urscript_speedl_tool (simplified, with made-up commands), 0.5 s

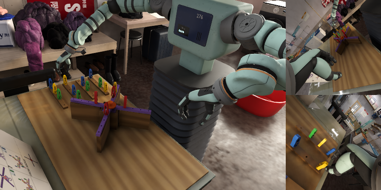R -387 597 1065, 0 100 0, -79 0 -62, 14, tips 13 21 104, 13 58 105, 6 37 62. L 173 362 447, 0 100 1, 85 0 -53, 31, tips 12 -18 104, 18 -61 105, 4 -62 105. Base. Camera 703, 5 55 83, 100 -9 0

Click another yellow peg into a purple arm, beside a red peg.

right: speedl(in_tool([-0.001, 0.001, 0.008, 0.00, 0.00, 0.01]), a=5)
right: rq_move(209)
right: set_thumb([0.000, 0.000, 0.000])
right: set_index([0.000, 0.000, 0.000])
right: set_middle([0.000, 0.000, 0.000])
left: speedl(in_tool([0.000, 0.000, 0.000, 0.00, 0.00, 0.00]), a=5)
left: rq_move(157)
left: set_thumb([0.000, 0.000, 0.000])
left: set_index([0.000, 0.000, 0.000])
left: set_middle([0.000, 0.000, 0.000])
set_base([0.000, 0.000, 0.000])
